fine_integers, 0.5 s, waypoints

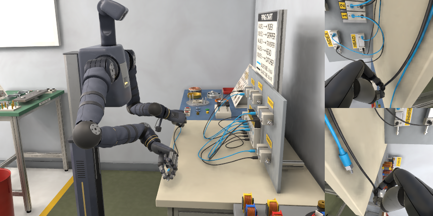R 354 -382 46, 5 -77 -64, 100 0 7, 1, tips 13 36 124, 16 58 126, 7 45 65, -10 42 57, -22 41 52. L 370 231 46, 13 76 -64, -99 11 -7, 2, tips 10 -31 126, 17 -52 126, 6 -44 65, -10 -42 58, -22 -41 52. Base. Camera 473 -1475 604, -12 96 -26, 99 11 -3
35363,-38155,4564,17108,16525,-7202,60,1293,3600,12422,1568,5831,12586,689,4488,6486,-965,4199,5730,-2189,4142,5204,36969,23089,4561,-16006,17309,6752,184,956,-3128,12575,1659,-5173,12557,614,-4449,6487,-1033,-4221,5796,-2171,-4143,5210,0,0,0

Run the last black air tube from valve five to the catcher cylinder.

35355,-38162,4520,17256,16451,-7271,0,1465,4449,12164,1665,4999,12316,687,4488,6501,-975,4278,5677,-2120,4064,5278,37593,23694,1226,-16051,17325,6746,0,1306,-4675,12190,1789,-4403,12295,615,-4449,6499,-1051,-4244,5799,-2116,-4067,5293,-31,-1,-4
